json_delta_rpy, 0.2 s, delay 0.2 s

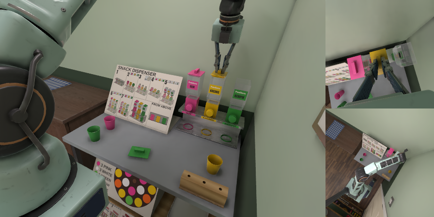R 685 -193 347, 34 0 -94, 0 -100 0, 13. Base. Camera -32 -270 506, 80 37 -48, 45 -89 5

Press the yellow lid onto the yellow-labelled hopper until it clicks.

{"arm": {"position": {"x": 0.1, "y": -0.1, "z": -4.6}, "grip": 0.00}}
